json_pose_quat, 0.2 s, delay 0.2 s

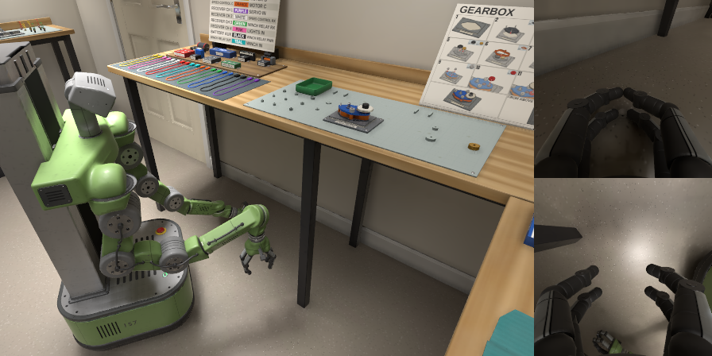R 492 -189 238, 0 0 -100, -100 0 0, 66, tips 18 -41 147, 18 41 147, -18 41 147, -18 -41 147. L 651 295 28, 89 -22 -41, -24 -97 0, 0, tips 18 7 145, 18 -8 144, -18 -13 146, -18 13 146. Base. Camera 263 -1062 1246, 25 79 -55, 95 -31 -2
{"right": {"position": [0.492, -0.189, 0.238], "rotation": [0.002, -0.707, 0.707, 0.001], "gripper": 0.066, "thumb": [0.018, -0.041, 0.147], "index": [0.018, 0.041, 0.147], "middle": [-0.018, 0.041, 0.147], "ring": [-0.018, -0.041, 0.147]}, "left": {"position": [0.651, 0.295, 0.028], "rotation": [0.065, 0.833, -0.103, 0.540], "gripper": 0.000, "thumb": [0.018, 0.007, 0.145], "index": [0.018, -0.008, 0.144], "middle": [-0.018, -0.013, 0.146], "ring": [-0.018, 0.013, 0.146]}, "base": [0.000, 0.000, 0.000]}

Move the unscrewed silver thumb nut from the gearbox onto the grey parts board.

{"right": {"rotation": [0.003, -0.707, 0.707, 0.001], "gripper": 0.067}, "left": {"position": [0.651, 0.295, 0.031], "thumb": [0.018, 0.006, 0.144], "index": [0.018, -0.006, 0.144], "middle": [-0.018, -0.006, 0.144], "ring": [-0.018, 0.006, 0.144]}}
